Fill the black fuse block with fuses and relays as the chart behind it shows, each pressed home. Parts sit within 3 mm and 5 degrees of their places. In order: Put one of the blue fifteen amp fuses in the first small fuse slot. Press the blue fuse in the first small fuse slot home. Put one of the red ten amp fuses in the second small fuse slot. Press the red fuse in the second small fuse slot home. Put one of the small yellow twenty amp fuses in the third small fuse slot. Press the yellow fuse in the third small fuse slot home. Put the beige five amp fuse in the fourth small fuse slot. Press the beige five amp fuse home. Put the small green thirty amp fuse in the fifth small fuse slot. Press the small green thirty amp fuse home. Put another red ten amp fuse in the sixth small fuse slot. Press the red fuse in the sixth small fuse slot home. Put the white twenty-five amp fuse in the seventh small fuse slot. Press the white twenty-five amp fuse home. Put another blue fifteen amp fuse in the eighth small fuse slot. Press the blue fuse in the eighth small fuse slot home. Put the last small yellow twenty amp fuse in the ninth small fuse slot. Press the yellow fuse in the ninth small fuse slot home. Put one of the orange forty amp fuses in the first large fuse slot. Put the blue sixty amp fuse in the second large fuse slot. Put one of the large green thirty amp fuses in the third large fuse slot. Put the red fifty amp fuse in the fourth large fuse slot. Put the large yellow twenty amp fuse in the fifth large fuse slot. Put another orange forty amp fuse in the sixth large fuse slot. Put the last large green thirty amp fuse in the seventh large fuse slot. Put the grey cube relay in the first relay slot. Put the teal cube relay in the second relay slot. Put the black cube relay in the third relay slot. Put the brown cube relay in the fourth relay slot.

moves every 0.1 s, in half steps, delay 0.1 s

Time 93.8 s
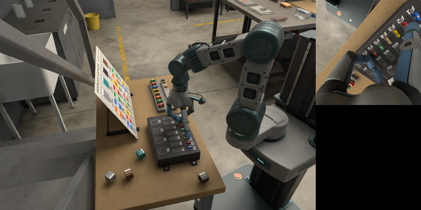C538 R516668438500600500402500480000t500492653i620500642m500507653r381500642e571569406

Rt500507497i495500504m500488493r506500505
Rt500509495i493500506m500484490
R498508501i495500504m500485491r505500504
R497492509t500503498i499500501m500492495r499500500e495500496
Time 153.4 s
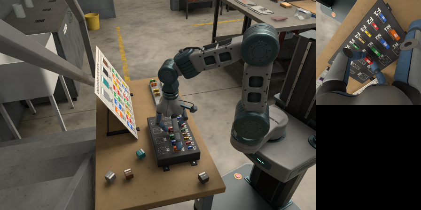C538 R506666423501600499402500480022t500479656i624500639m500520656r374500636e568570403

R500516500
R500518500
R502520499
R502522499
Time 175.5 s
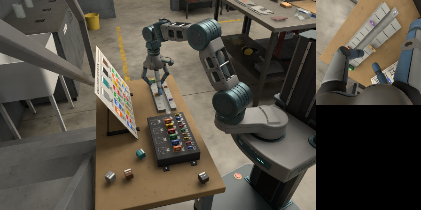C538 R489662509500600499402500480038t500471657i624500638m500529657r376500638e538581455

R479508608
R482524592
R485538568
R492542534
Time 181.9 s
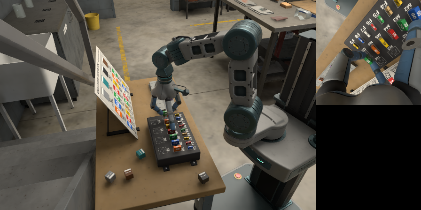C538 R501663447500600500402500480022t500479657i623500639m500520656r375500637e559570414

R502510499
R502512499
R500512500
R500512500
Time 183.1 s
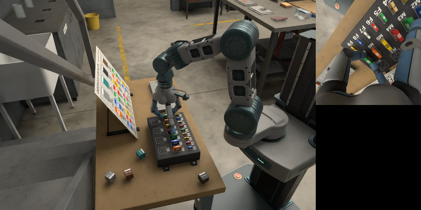C538 R501669447500600500402500480022t500479657i625500637m500520655r374500636e557571415

R500502500t500505498i501500499m500491496r499500499
R500500500t500499500i499500500m500501500r500500501
R500496500t500497500i499500501m500503500r501500501
R500478500t500497500i499500501
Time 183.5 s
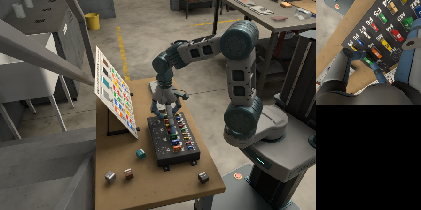C538 R501669447500600500402500480024t500478657i626500636m500522656r373500635e557571415

R500458500
R502454499
R500462500t500498500m500502501r501500501
R500478500m500503501
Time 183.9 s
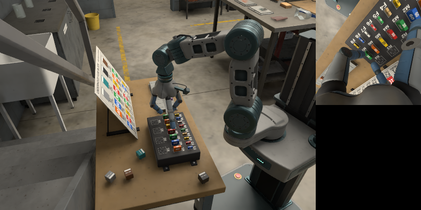C538 R502661447500600500402500480029t500475657i625500637m500524656r374500636e560570414

Rt500498501i499500501r502500502
Rm500503501
hold
Rt500499500m500502501
Rt500490503i496500504m500510504r505500504
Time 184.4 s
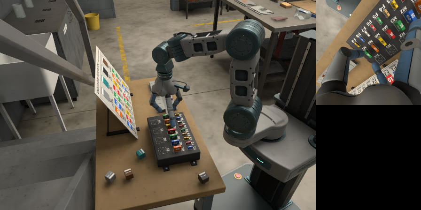C538 R502659447500600500402500480035t500473658i624500638m500527657r375500638e561570413

Rt500469506i486500511m500531507r514500511
Rt500449503i476500516m500552503r524500516
Rt500448497i474500515m500556497r526500515
Rt500463494i481500510m500541494r519500510
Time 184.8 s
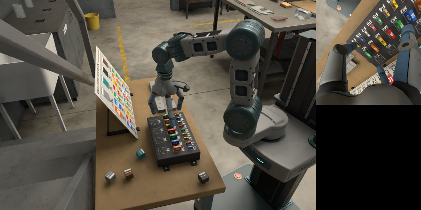C538 R502659447500600500402500480110t500433664i608500650m500563664r392500650e561570413

Rt500482495
Rm500508497r504500502
hold
R499500498t500505500i493500501m500495500r508500501
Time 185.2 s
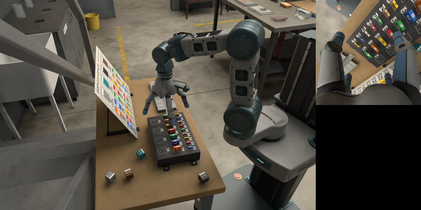C538 R502659447500600500402500480160t500407658i594500657m500593658r406500657e561570413

R496500491t500512500i487500500m500488500r513500500
R494500480t500512500i488500500m500488500r512500500
R492500467t500511499i489500499m500490499r511500499
R490500456500496500500t500511500i489500500m500490500r511500500
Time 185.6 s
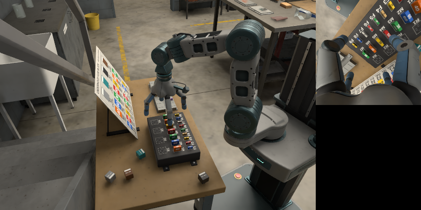C538 R501659444500600500402500480144t500419658i582500658m500582658r418500658e561570413

R486500447500492500500t500511500i488500500m500489500r512500500
R484500441500490500500t500512500i488500500m500488500r512500500
R483500439500486500500t500511500i488500500m500489500r512500500
R483500439500484500500t500511500i488500500m500489500r512500500
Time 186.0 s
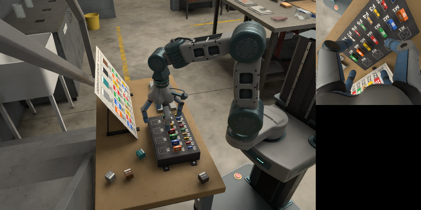C538 R498659434500600500403500476121t500431658i571500658m500571658r430500657e561570409

R483500439498484501500t500512500i488500500m500489500r512500500
R485500438498484501500t500512500i488500500m500489500r512500500
R485500438500482500500t500512500i488500500m500489500r512500500
R485500438500482500500t500512500i488500500m500488500r512500500e493504476
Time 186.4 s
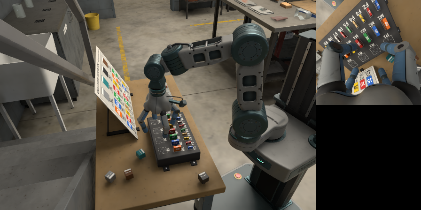C538 R494659419500600500407500463091t500447658i555500658m500557658r445500658e561570406

R483500439498484501500t500512500i488500500m500488500r512500500
R485500438498484501500t500513500i488500500m500488500r512500500
R483500439500484500500t500506500i488500500m500487500r512500500
R483500439500484500500t500505500i494500500m500494500r505500500
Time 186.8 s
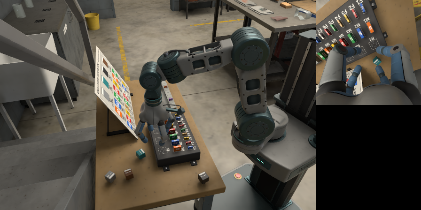C538 R491659407500600500412500453066t500460658i543500658m500545658r457500658e559571401

R481500440500484500500i495500500m500494500r505500500
R476500444498484501500t500504499i497500499m500496499r503500499
R470500445498484501500t500507498i491500497m500490497r509500497
R464500447500482500500t500500499i499500500m500498500r501500500
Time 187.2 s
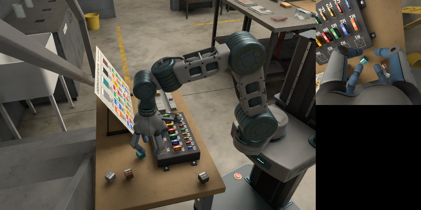C538 R487659394500600500418500442052t500465658i535500658m500537658r465500657e555573398

R459500453500482500500t500498501
R452500460498484501500
R447500468498484501500
R443500473498484501500
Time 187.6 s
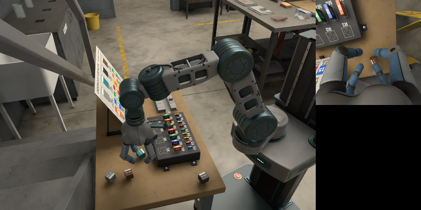C538 R476659383501600500427501431049t500466658i534500657m500534658r466500657e547576395

R441502480498484501500
R439500485499484503500
R438500486499484503500
R438502486498484501500
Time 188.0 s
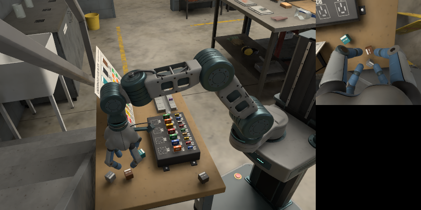C538 R463659379500600500436500423050t500465658i534500657m500534658r466500657e535583394

R440508490500486500500
R446514491500490500500
R460522491499494503500
R472526495499496503500
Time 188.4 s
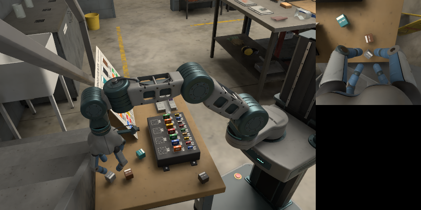C538 R451661377501600500444501417050t500465658i534500657m500534658r466500657e522593393

R485522496
R492518498
R497512499
R501508502
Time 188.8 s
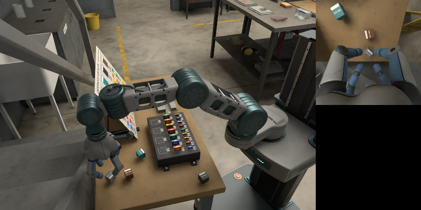C538 R448665376500600500445500417050t500465658i534500657m500534658r466500657e518597393

R500504500
hold
R500500500
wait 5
R500516500t500506500i495500500m500495500r505500500
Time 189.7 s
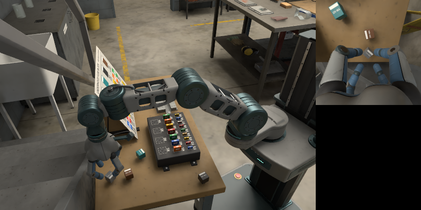C538 R448666376500600500445500417050t500465658i534500657m500534658r466500657e518597393

R501532502
R501536502t500502499i498500499m500498499r502500499
R500530500t500506498i491500497m500490497r509500497
R500526500t500501500i499500500m500498500r501500500
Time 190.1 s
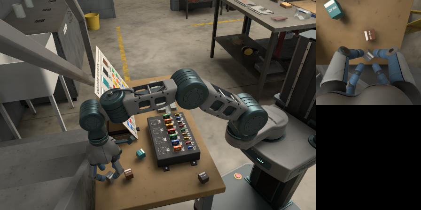C538 R448672376500600500445500417041t500470658i530500657m500531658r470500657e518598393

R500522500
R500514500t500498501
hold
Rm500501500
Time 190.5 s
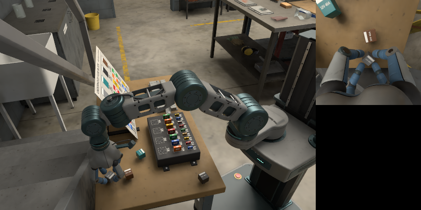C538 R448676376500600500445500417037t500472658i528500657m500528657r472500657e517599393

hold
Rt500506500i495500500m500494500r505500500
Rt500512500i489500500m500488500r511500500
Ri489500500m500489500r511500500
Rt500506497i490500496m500491496r509500496
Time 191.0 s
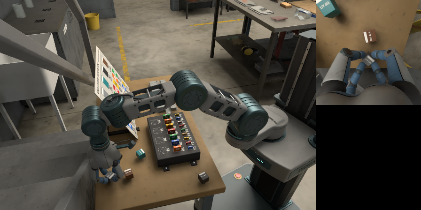C538 R448676376500600500445500417025t500478658i523500657m500522658r477500657e518599393

Rt500514491i480500488m500478487r520500488
Rt500520487i470500481m500469479r530500481
Rt500521488i470500481m500468479r530500481
Rt500521488i469500480m500467478r531500480
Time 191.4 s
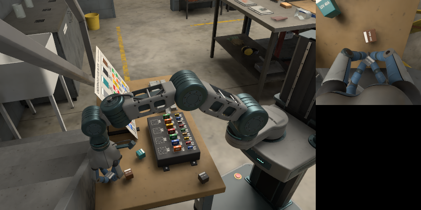C538 R448676376500600500445500417021t500480656i520500656m500520657r480500656e518599393

hold
Ri468500479r532500479
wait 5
R500482500
R501462502500504500500
R509444506500518500500
R518438509500536500500
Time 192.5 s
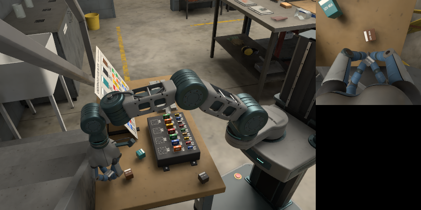C538 R448672376500600500444500417021t500480656i520500656m500520657r480500656e518598393

R529448514500552500500m500466477
R538466518500564500500e541468497
R542482520500568500500
R545492520500568500500
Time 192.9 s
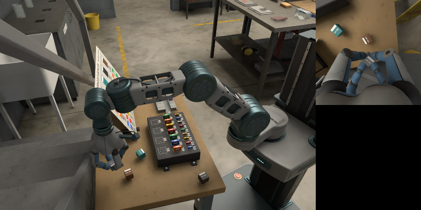C538 R454662379499600500418499443021t500480656i520500656m500520657r480500656e525591393

R546496525501570502500
R546498525503570501500
R548498521502568499500
R546500522500568500500
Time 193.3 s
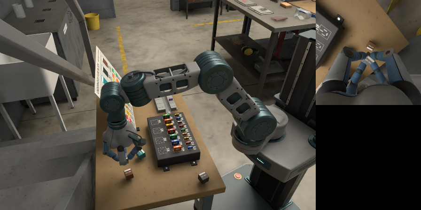C538 R464661384498600501400498491021t500480656i520500656m500520657r480500656e536584393

R546500525500568500500
R546500522500568500500
R546500522500568500500
R544498523502568499500
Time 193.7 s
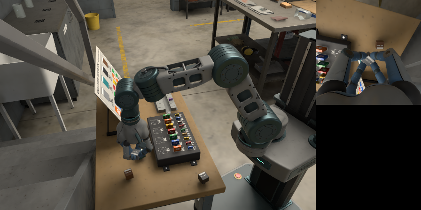C538 R474661389498600501409498541021t500480656i520500656m500520657r480500656e545579393

R546498525502568499500
R546500522501568502500
R546500522501570502500
R547500524500566500500
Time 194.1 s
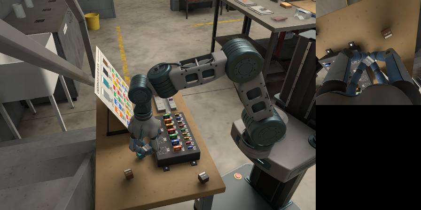C538 R483661393499600502436497577021t500480656i520500656m500520657r480500656e554576393

R549504527500552500500
R551508526502538499500
R536512517502520499500
R514514507
